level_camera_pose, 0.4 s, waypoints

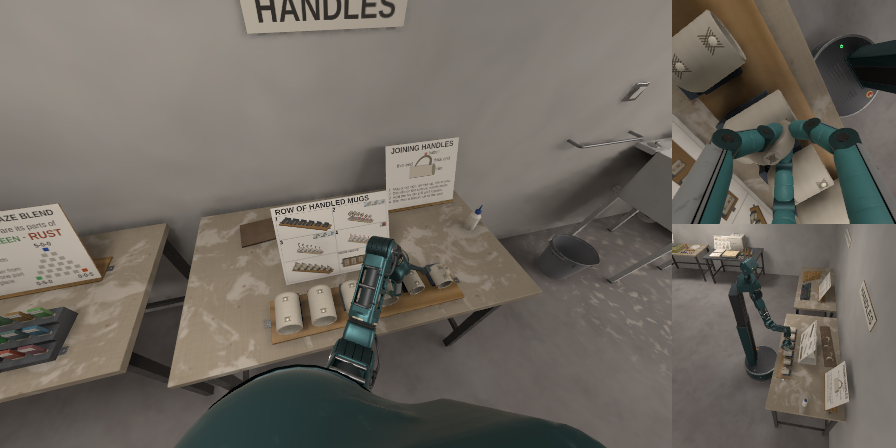R 176 721 364, 5 99 -15, -73 -7 -68, 6, tips 0 -10 151, 12 7 152, -9 5 151. Base. Head -24 48. Camera 829, 0 74 67, 100 0 0
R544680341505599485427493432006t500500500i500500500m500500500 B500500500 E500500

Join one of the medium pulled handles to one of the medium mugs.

R544680341504599485427492432012t500497500i503502500m497502500
